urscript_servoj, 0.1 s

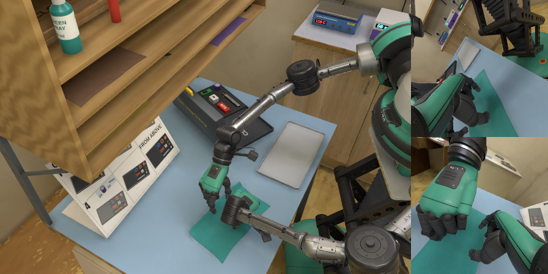R joints 68 8 -81 56 87 -46 -12, 541 108 873, -18 13 -97, 58 82 0, 35, tips 15 12 124, 15 81 126, 7 43 74, -10 41 66, -22 39 59. L joints 74 46 -92 79 120 -66 -110, 472 155 869, 18 -12 -98, 58 82 0, 35, tips 15 -13 124, 15 -82 126, 6 -44 74, -10 -40 66, -21 -39 59. Torso joints 322. Base. Camera 536 775 1846, 6 -70 -71, -100 -8 0
servoj([1.1892, 0.1378, -1.4126, 0.9751, 1.5196, -0.8012, -0.2147]) # right
rq_move(161) # right
set_thumb([0.015, 0.012, 0.124]) # right
set_index([0.015, 0.081, 0.126]) # right
set_middle([0.007, 0.043, 0.074]) # right
set_ring([-0.010, 0.041, 0.066]) # right
set_little([-0.022, 0.039, 0.059]) # right
servoj([1.2874, 0.7998, -1.6026, 1.3777, 2.1006, -1.1547, -1.9124]) # left
rq_move(162) # left
set_thumb([0.015, -0.013, 0.124]) # left
set_index([0.015, -0.082, 0.126]) # left
set_middle([0.006, -0.044, 0.074]) # left
set_ring([-0.010, -0.040, 0.066]) # left
set_little([-0.021, -0.039, 0.059]) # left
set_torso([0.322])
set_base([0.000, 0.000, 0.0000])

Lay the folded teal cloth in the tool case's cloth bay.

servoj([1.1815, 0.1301, -1.4097, 0.9553, 1.5220, -0.7966, -0.2308]) # right
set_ring([-0.010, 0.041, 0.065]) # right
set_little([-0.021, 0.039, 0.059]) # right
servoj([1.2788, 0.7906, -1.6024, 1.3628, 2.0994, -1.1516, -1.9185]) # left
rq_move(161) # left
set_thumb([0.015, -0.012, 0.124]) # left
set_ring([-0.010, -0.041, 0.065]) # left
set_little([-0.021, -0.039, 0.060]) # left
set_base([0.000, 0.000, 0.0002])
